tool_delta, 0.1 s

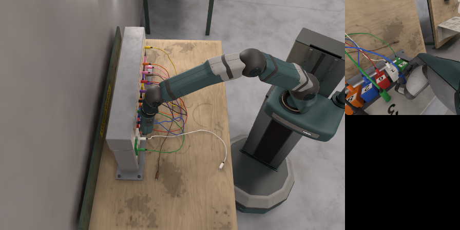R -135 1084 655, -43 74 53, 3 59 -81, 3, tips 18 33 107, 18 57 108, 7 45 63. Base. Camera 1340, 0 84 54, 100 0 0

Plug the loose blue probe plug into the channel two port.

R493498502500501498498t502523485i505478484m500500501 B500500500
